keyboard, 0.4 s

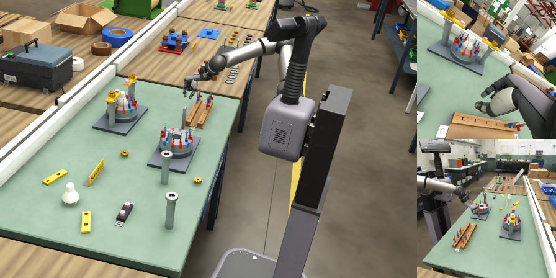R 8 862 1804, -14 97 -18, -81 -1 58, 5, tips 13 27 105, 13 52 106, 6 37 62, -9 34 55. Base. Camera 1000, 6 51 86, 99 -11 0

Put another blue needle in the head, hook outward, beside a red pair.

> d23 f9 w72 e26
